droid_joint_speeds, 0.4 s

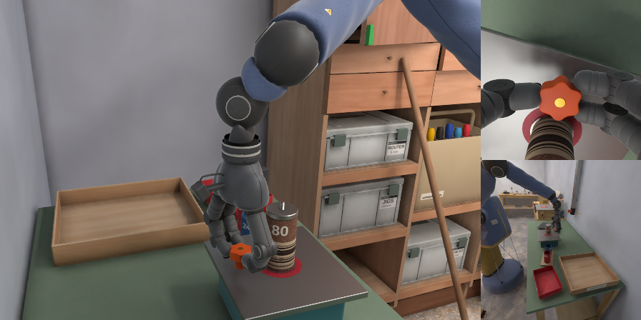R joints 134 8 -129 96 -54 41 -131, 767 42 943, -1 0 -100, 60 -80 0, 25, tips 0 -26 158, 15 20 160, -15 23 160. Torso joints 468. Camera 727 656 1338, 7 -94 -34, -100 -8 2

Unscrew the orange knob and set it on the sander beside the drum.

[-0.04, 0.01, 0.02, 0.01, -0.02, -0.04, 0.00, 0.93, 0.000, -0.007, 0.005, 0.000, 0.007, 0.002, 0.000, 0.004, 0.004, 0.001]
